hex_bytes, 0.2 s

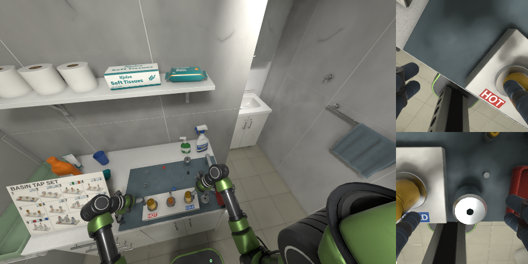R 28 780 303, -1 100 2, 96 0 28, 99, tips 0 -58 146, 12 58 147, -12 58 147. L -338 781 215, 0 100 0, 74 0 67, 99, tips 0 59 145, 12 -58 147, -12 -57 147. Base. Camera 1792, 0 69 73, 100 0 0

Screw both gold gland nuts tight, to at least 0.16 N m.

7FD73D8037FA8007E334C8008008008008008008008008008288B2802800800800351800800800800800800800800800800800800
